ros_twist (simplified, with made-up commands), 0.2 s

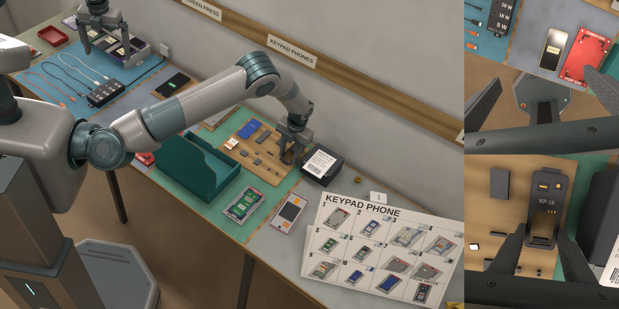R 455 -737 32, 0 0 -100, -48 -88 0, 48. L 518 -67 348, 0 0 -100, 0 -100 0, 128. Base. Camera -593 -632 1279, 63 7 -77, 16 -99 5

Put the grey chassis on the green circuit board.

right_twist: {linear: {x: -0.152, y: 0.099, z: 0.030}, angular: {x: 0.00, y: 0.00, z: 0.00}}
right_gripper: {position: 0.046}
left_twist: {linear: {x: 0.000, y: 0.000, z: 0.000}, angular: {x: 0.00, y: 0.00, z: 0.00}}
left_gripper: {position: 0.128}
cmd_vel: {linear: {x: 0.000, y: 0.000}, angular: {z: 0.00}}
